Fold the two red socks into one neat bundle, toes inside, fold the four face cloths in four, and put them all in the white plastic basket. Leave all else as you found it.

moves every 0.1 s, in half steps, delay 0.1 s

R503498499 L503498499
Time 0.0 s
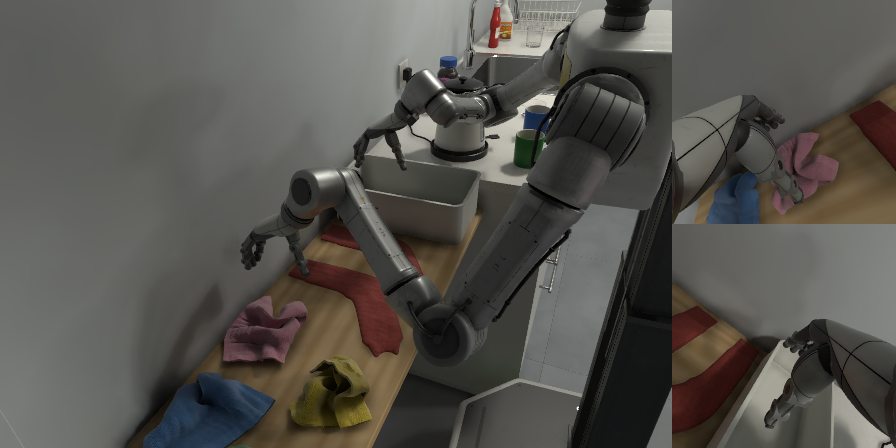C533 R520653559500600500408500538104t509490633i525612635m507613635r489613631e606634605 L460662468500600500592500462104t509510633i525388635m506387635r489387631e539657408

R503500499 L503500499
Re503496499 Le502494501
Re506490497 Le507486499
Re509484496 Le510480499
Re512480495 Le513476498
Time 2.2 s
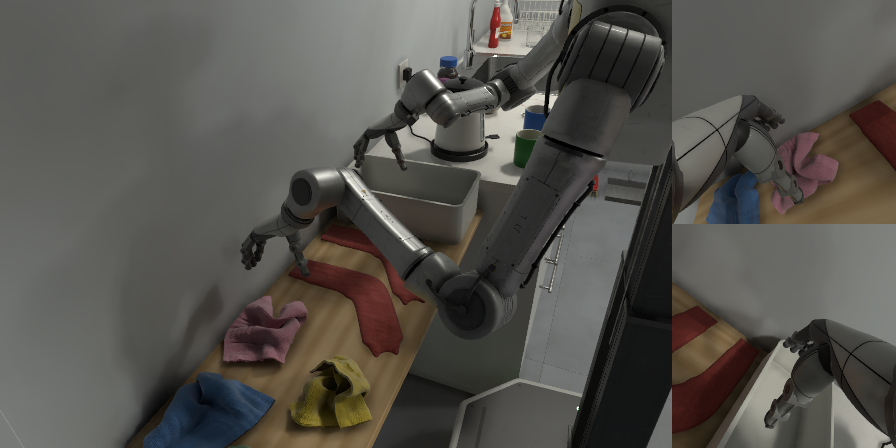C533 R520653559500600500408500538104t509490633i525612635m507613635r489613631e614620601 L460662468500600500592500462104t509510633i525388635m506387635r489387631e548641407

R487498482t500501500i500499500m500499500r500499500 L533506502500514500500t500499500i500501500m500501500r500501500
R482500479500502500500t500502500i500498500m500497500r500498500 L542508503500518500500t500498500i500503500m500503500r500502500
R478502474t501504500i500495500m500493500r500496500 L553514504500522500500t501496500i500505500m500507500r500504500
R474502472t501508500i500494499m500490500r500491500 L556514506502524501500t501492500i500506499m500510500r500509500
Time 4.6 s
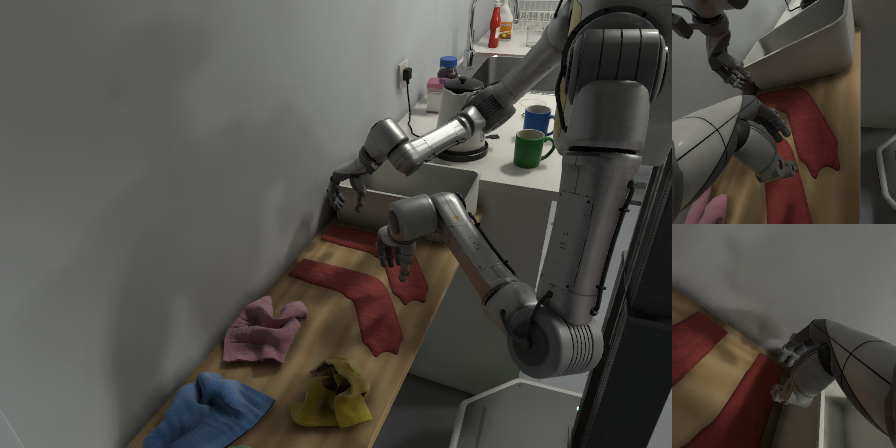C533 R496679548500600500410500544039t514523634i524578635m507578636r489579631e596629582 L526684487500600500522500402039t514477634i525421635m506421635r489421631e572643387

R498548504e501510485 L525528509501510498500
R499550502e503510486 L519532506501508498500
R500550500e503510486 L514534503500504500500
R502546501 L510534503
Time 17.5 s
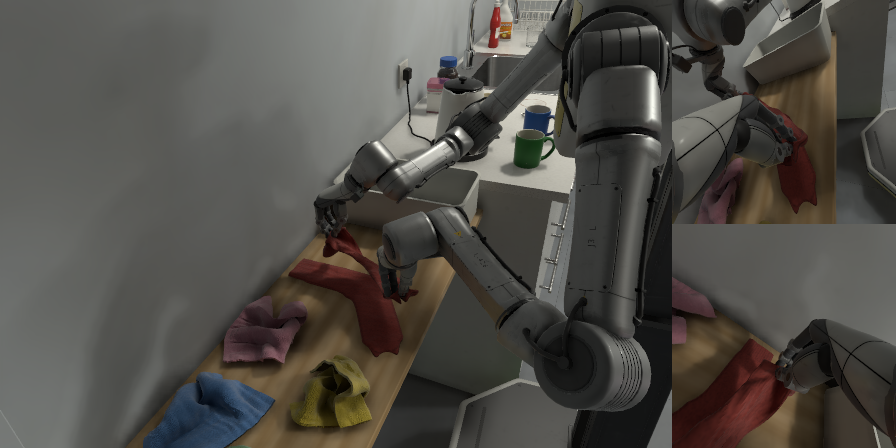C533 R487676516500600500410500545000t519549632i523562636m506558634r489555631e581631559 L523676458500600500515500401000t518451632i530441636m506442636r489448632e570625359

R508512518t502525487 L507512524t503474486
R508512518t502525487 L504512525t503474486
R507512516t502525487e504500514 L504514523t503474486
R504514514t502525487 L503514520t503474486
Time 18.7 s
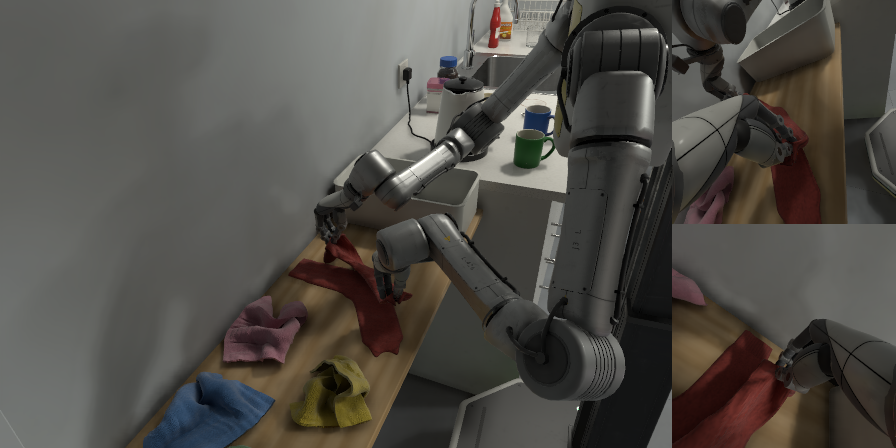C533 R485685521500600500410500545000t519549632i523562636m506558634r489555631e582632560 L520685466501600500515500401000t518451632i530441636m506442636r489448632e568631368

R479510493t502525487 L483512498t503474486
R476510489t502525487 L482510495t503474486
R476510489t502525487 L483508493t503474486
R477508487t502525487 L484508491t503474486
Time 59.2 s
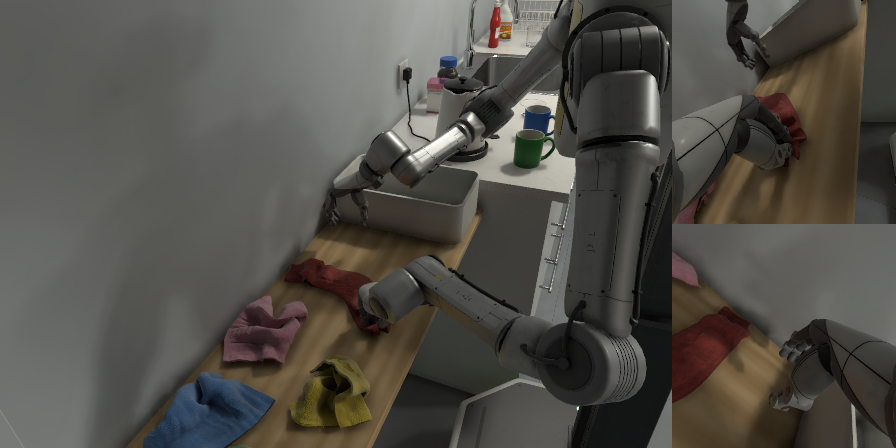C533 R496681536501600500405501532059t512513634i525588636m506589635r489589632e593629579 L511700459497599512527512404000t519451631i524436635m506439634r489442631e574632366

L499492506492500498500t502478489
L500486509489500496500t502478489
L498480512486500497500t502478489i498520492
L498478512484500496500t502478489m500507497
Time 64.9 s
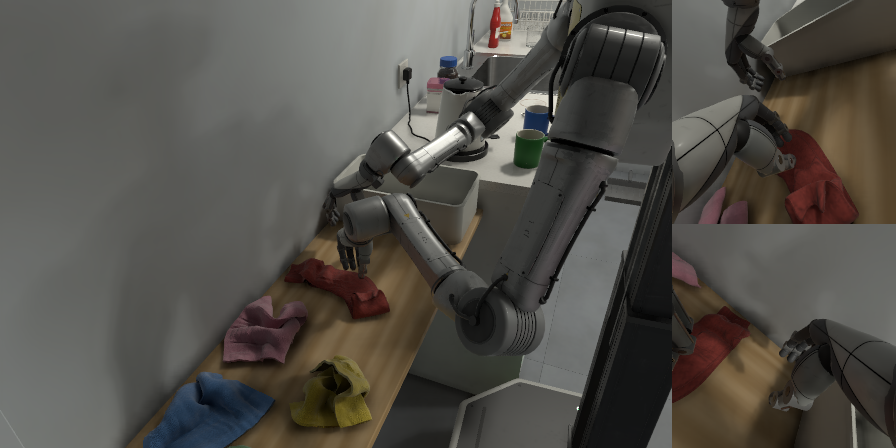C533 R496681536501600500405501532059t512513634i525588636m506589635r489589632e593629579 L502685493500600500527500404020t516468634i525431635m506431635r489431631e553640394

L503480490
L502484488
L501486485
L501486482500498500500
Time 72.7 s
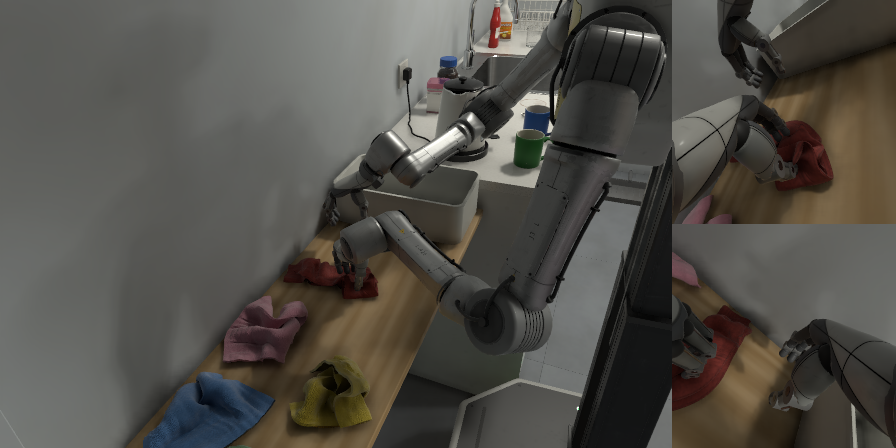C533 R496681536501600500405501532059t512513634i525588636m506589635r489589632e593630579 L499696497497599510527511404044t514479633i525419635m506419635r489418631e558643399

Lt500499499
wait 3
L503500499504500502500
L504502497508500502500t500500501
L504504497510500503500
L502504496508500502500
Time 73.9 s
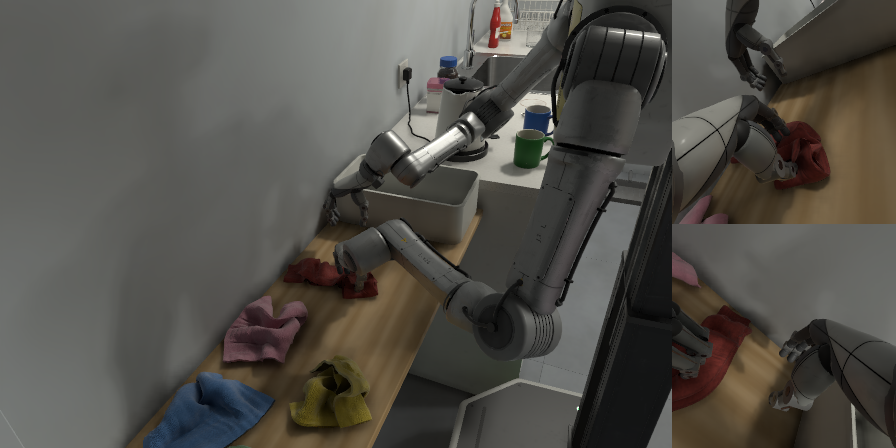C533 R496681536501600500405501532059t512513634i525588636m506589635r489589632e593630579 L499697497494598520526520406043t514479634i525419635m506419635r489418631e561643395

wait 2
Lt500502500
hold
L502506496
L503506490
L504504484
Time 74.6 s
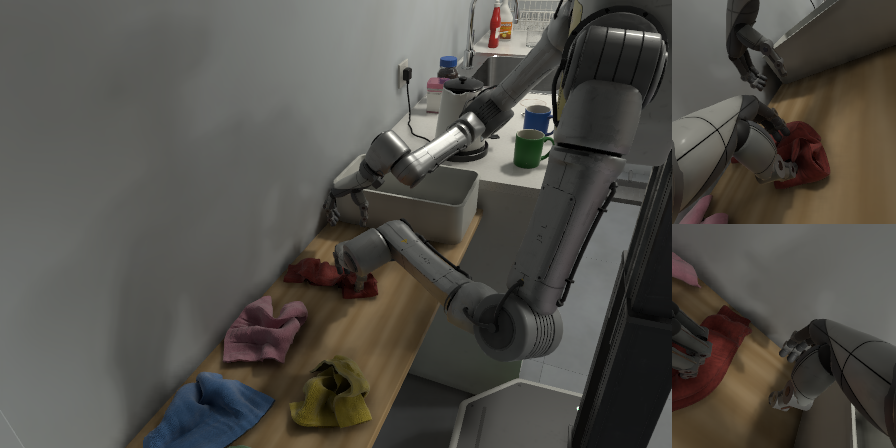C533 R496681536501600500405501532059t512513634i525588636m506589635r489589632e593630579 L499697496494598519526520406043t514478634i525419635m506419635r489418631e561643395

L505504478t499504501
L507502474
L508502473t499506501
L508502473t499507501
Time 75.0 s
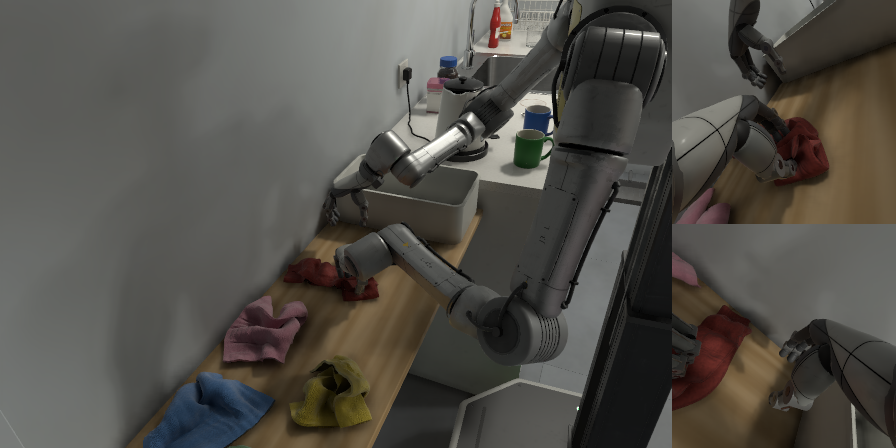C533 R496681536501600500405501532059t512513634i525588636m506589635r489589632e593630579 L499697493494598520526520406041t514476634i525419635m506419635r489418631e562642392

L511504472
L511504472t499507500
L511502472
L512504474t499507500
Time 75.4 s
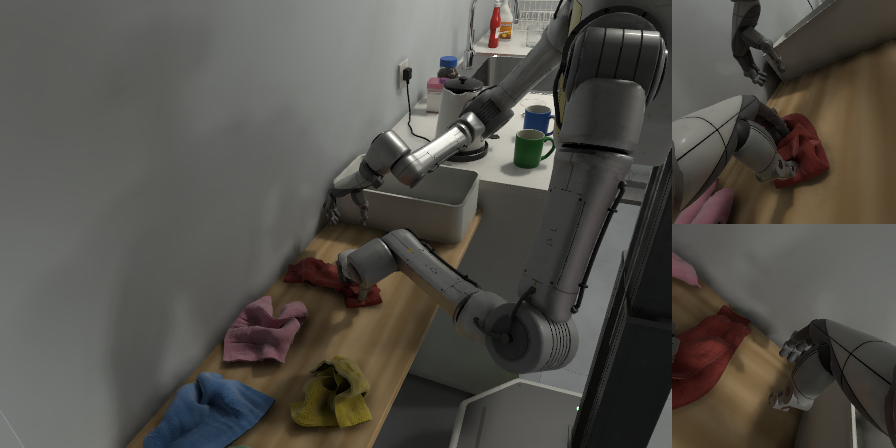C533 R496681536501600500405501532059t512513634i525588636m506589635r489589632e593630579 L501697487494598520526521406043t514479634i525419635m506419635r489418631e564640385

L512504474t499506501
L513502475
L514502474
L516504475
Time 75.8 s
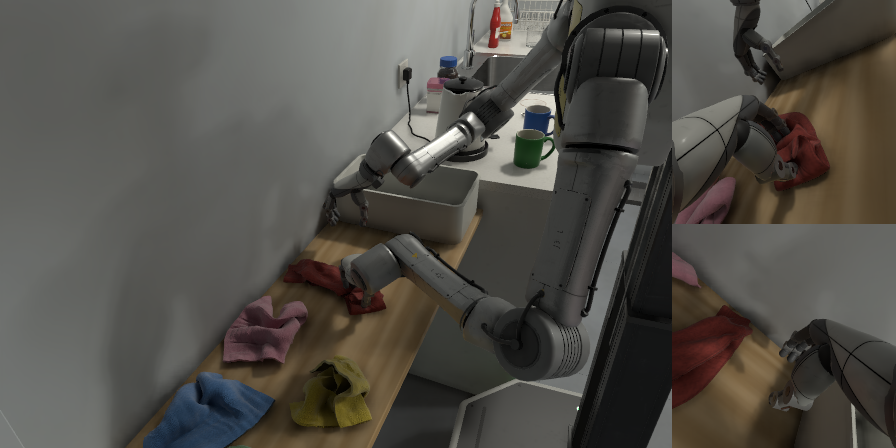C533 R496681536501600500405501532059t512513634i525588636m506589635r489589632e593630579 L503697482494598520526521406045t513480634i525419635m506419635r489418631e566639381

L515504476e516496484
L517504477
L518504476
L520504477
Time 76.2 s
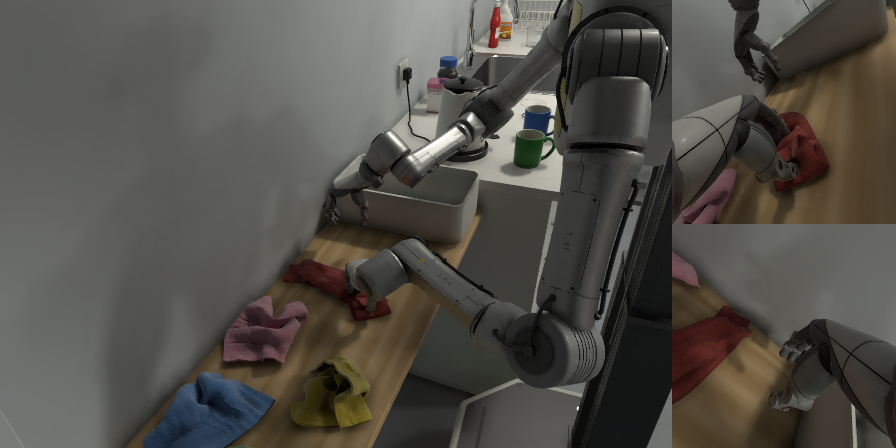C533 R496681536501600500405501532059t512513634i525588636m506589635r489589632e593630579 L506697477494598520526521406045t514480634i525419635m506419635r489418631e569638377

L520504477
L519504478
L519504483
L517504486
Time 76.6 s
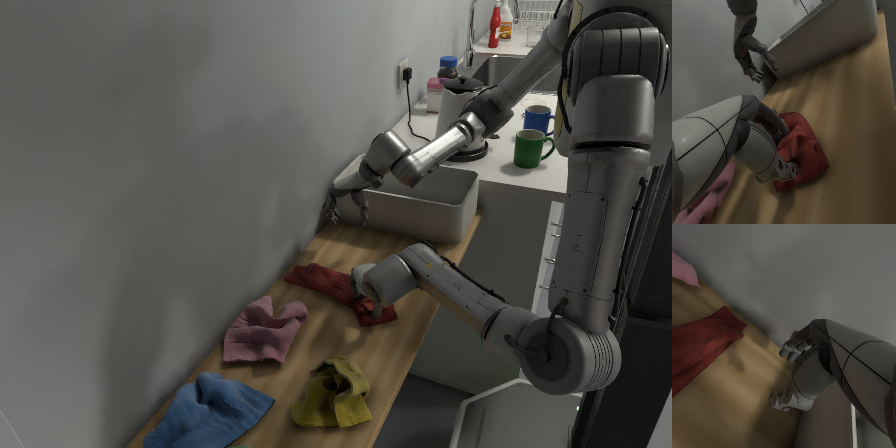C533 R496681536501600500405501532059t512513634i525588636m506589635r489589632e593630579 L509697473494598520526521406045t513480634i525419635m506419635r489418631e572636373

L513504489
Lt499504500
hold
hold
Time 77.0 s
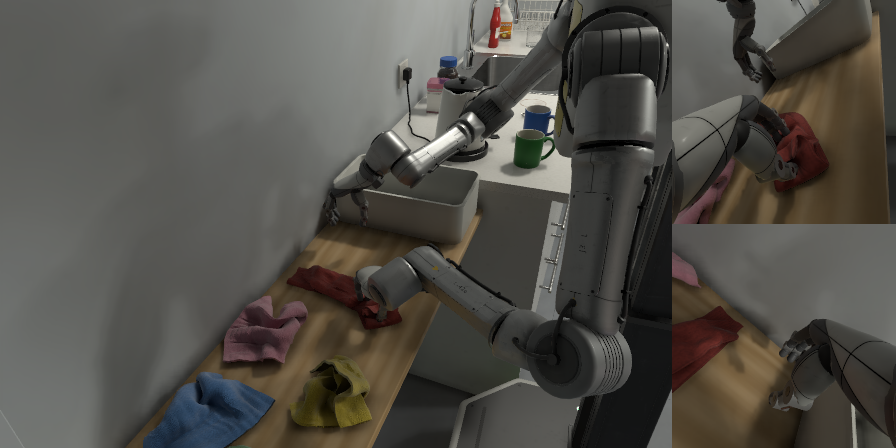C533 R496681536501600500405501532059t512513634i525588636m506589635r489589632e593630579 L510697471494598520526520406045t514480634i525419635m506419635r489418631e573636372

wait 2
L504496497
L505488496
L505478496
L503468495500500500500t500501500
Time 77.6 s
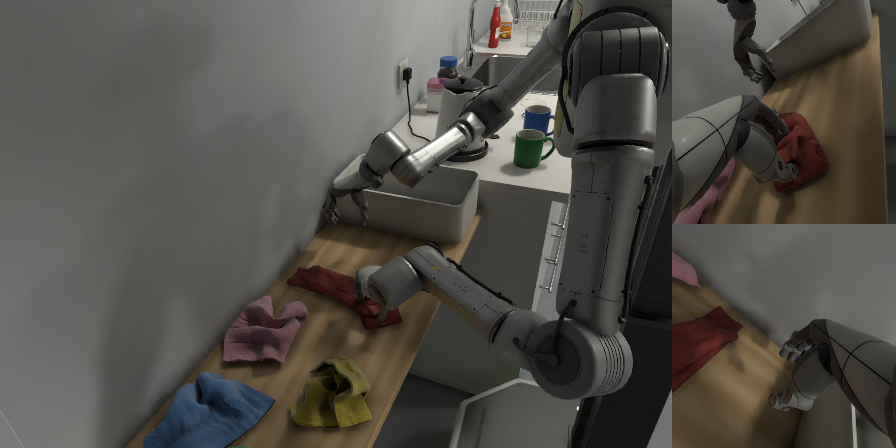C533 R496681536501600500405501532059t512513634i525588636m506589635r489589632e593630579 L511695470494598520526520406048t513483634i525419635m506419635r489418631e573635371

L500460491496498498500t500497499
L496454491492498498500
L492456489489496496500t501497500
L492458486487496495500
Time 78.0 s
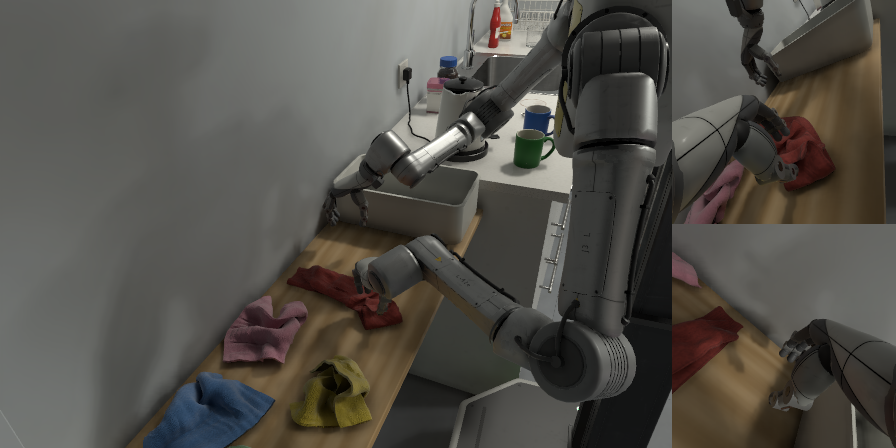C533 R496681536501600500405501532059t512513634i525588636m506589635r489589632e593630579 L510687468495599516528517405046t513481634i525419635m506419635r489418631e572633369

L491466484489494496500
L489472483490494497500
L488476480493496496500e487492495
L486478476495496497500
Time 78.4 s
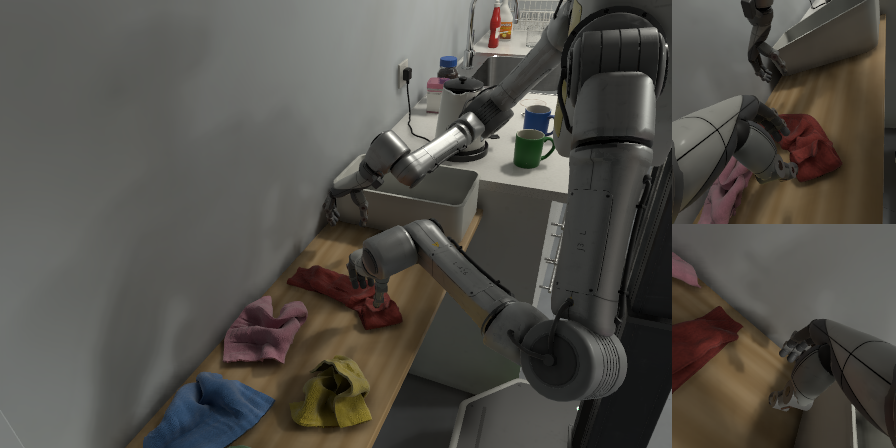C533 R496681536501600500405501532059t512513634i525588636m506589635r489589632e593629579 L507681464498600508532508406045t514480634i525419635m506419635r489418631e569632368

L483480472494494499500
L482480470494494499500t500498500i500501500m500501500r500502500
L479482468494494499500t500499500i500499500m500499500r500503500
L477484467495494497500t501491499i500504500m500502500r500503500
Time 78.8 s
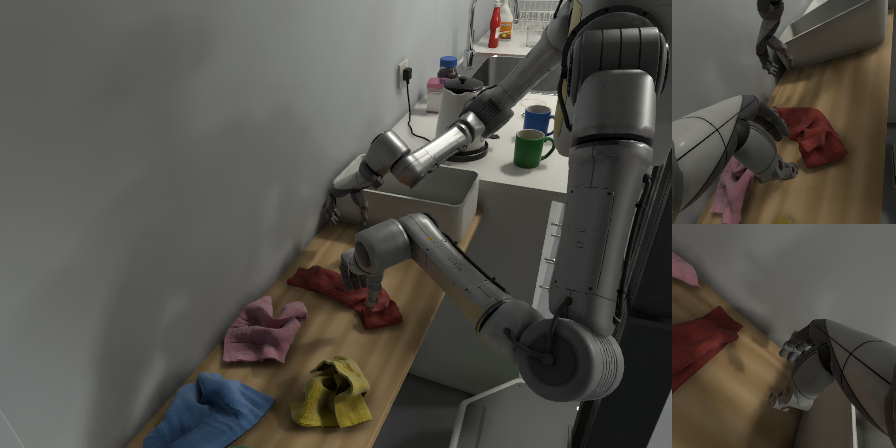C533 R496681536501600500405501532059t512513634i525588636m506589635r489589632e593629579 L503677458499600504535504407044t514479634i525419635m506419635r489419631e566629365

L476486464495494497500t500499500i500501500m500501500r500501500
L476488461496492498500t500497500i500504500m500505500r500503500
L476490461497492501500t500498500i500504500r500505500
L478492465497494501500m500504500
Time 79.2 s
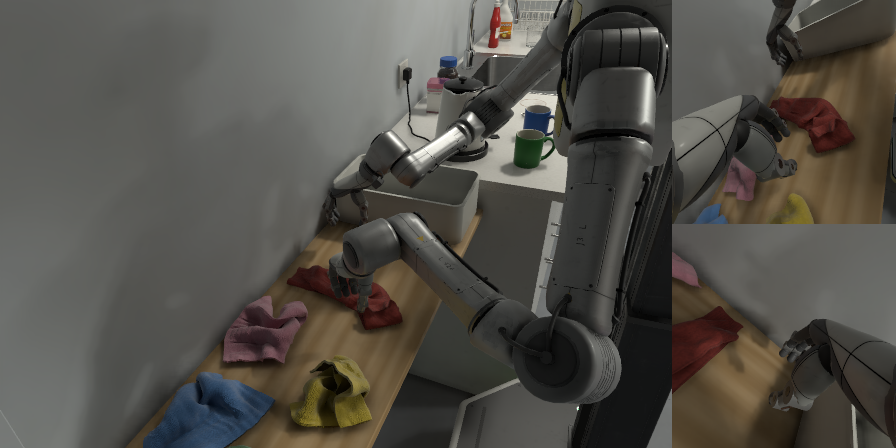C533 R496681536501600500405501532059t512513634i525588636m506589635r489589632e593629579 L498674450501600501540501409037t514476634i525422635m506422635r489422631e564624360

L483496472497496501500t500499500i500500501m500500501
L486498479500496500500t500491498i500504499m500502499
L494498490t500501500i500501500m500501500
L499498497t500498500i500503500
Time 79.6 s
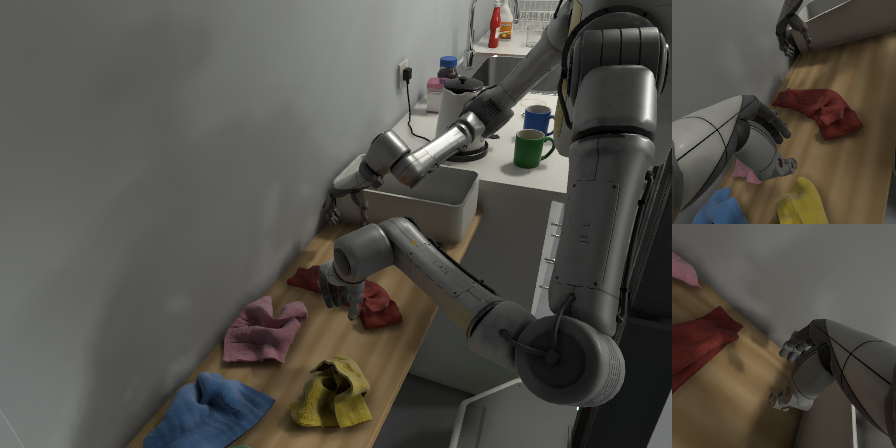C533 R496681536501600500405501532059t512513634i525588636m506589635r489589632e593629579 L494674445500600501543500410028t515470633i525426635m506425635r489426631e563622358

Lt500493498i500505499m500503499
Lt500501500i500499500m500500501
Lt499503501i500499500m500501500
Rt499497500i499504500m500495498r500499499
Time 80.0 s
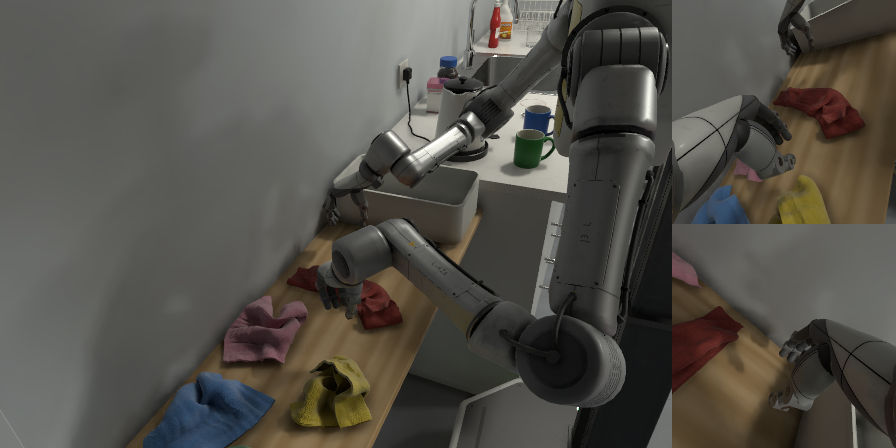C533 R496681536501600500405501532059t512513634i525588636m506589635r489589632e593629579 L494674445500600501543500410025t516468633i525428635m506426635r489426631e563622358

Rt499491501i497512501m499480488r499484495
Rt497483500i494515500m499466470r499462476
Rt497481499i494519498m500465457r500459455
Rt498486498i497511499m500479461r501473448
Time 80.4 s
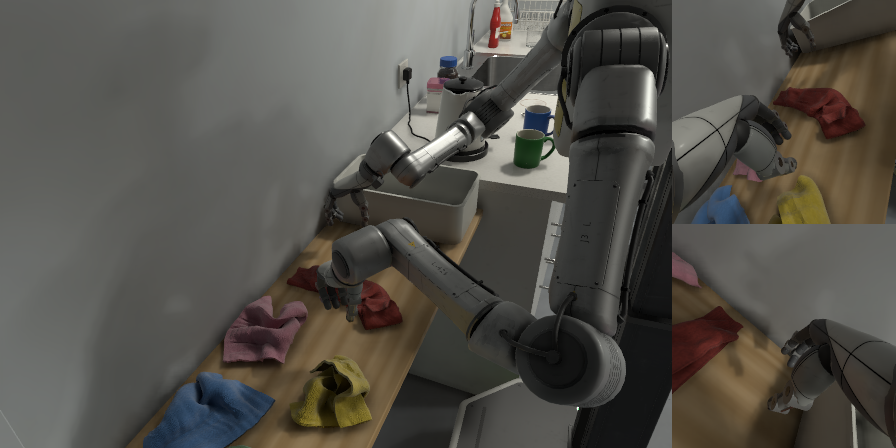C533 R496681536501600500405501532065t510500635i521602636m506560614r488560617e593629579 L494674445500600501543500410030t515473634i525427635m506426635r489426631e563622358

Ri498508498m501492476
Ri498502499m501499490r501499485
Rm501500495r501500496
R503498499
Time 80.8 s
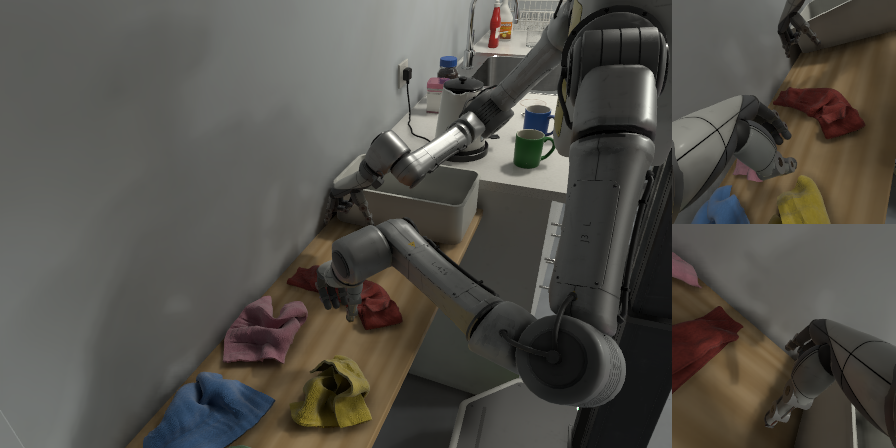C533 R496681536501600500405501532071t509490633i517609635m506547582r489543573e593629579 L494674445500600501543500410030t515473634i525427635m506426635r489426631e563622358

R504496493500498500500m500500499r500500499 L503496499
R506494485500496500500t500504501i499500500 L499496497
R506492476500494500500t500505501i499499500 L497496494
R507490467500492500500t500512503i500492502m500500498r500500498 L496496491
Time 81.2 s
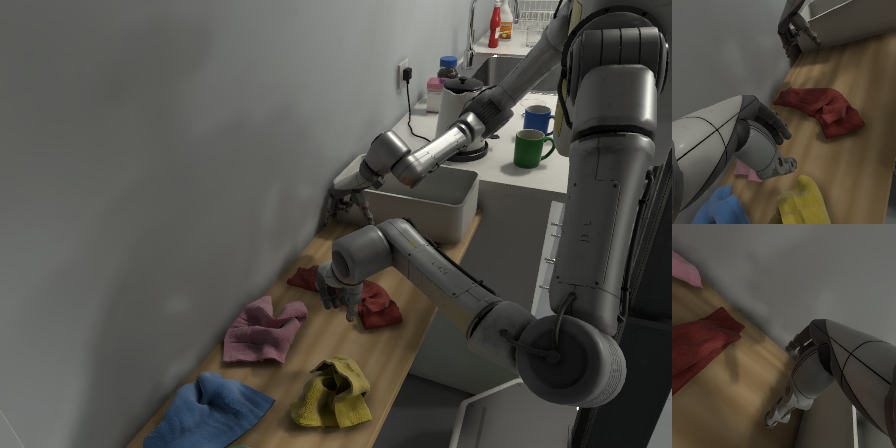C533 R497681534501600500405501530070t509492633i516608636m507547580r489543572e593630578 L493674444500600501543500410030t515473634i525427635m506426635r489426631e563622358

R509490459500490500500t500503500i500499500m500501500r500500499 L494494490
R511490456500490500500t500502499i500498499m500500501r500500501e487498491 L495494488
R511492456499490502500i500500499m500500501r500500501 L495492488
R511492456499488502500t500502499i500497499 L495492488
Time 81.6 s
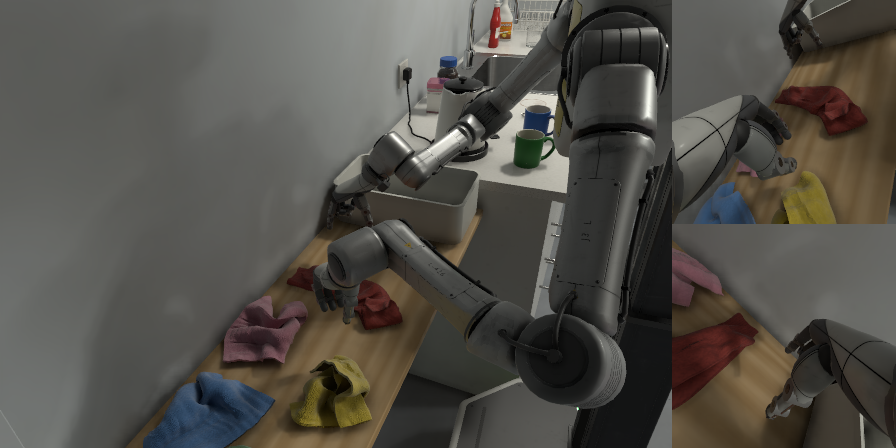C533 R498679525501600500403501523062t510498634i516604636m507547581r489543571e591630576 L492673442500600501543500410030t515473634i525427635m506426635r489426631e562620356

R511492456500488500500t501504500i500496500 L492494489
R511492456500490500500t501505500i500496500 L492494489
R511494456500490500500t501505500i500495500 L493494487
R512494454500490500500t501505500i500495500 L493494487
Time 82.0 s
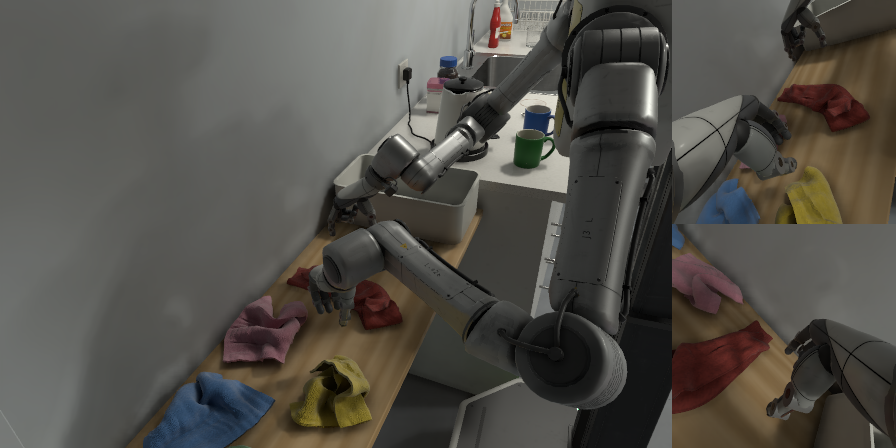C533 R499678515500600500401500515055t511502634i516600636m507547580r489543571e589631572 L490672439500600501543500410030t515473634i525427635m506426635r489426631e561618355

R512494457500490500500t501505500i500495500 L495494488
R512496457499490502500t501505500i500495500e488500484 L495494488
R512496457499490502500t501505500i500495500e486500483 L493494487
R512496457500492500500t501505500i500495500e487502482 L493494487
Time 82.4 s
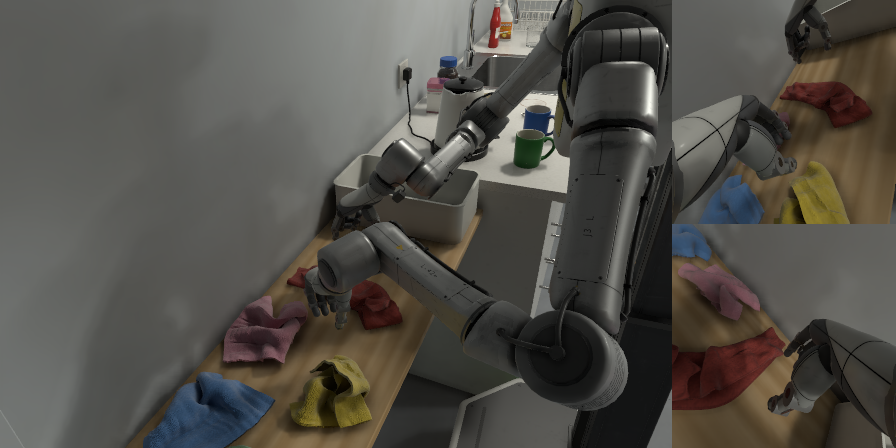C533 R501677506500600500400500508046t512508634i516593635m507547580r489543571e587631568 L488671436500600501543500410030t515473634i525427635m506426635r489426631e561616353

R513498455498492499500t500508500i500492500m500500499r500500499 L493494487
R512498454498490499500t500501500i500499500m500500499r499500500 L492494486
R514500453500490500500t500502500i500498500m501500500r500500501 L493494484e496494498
R516500450500490500500i500497500m500500501r500500501 L491492484
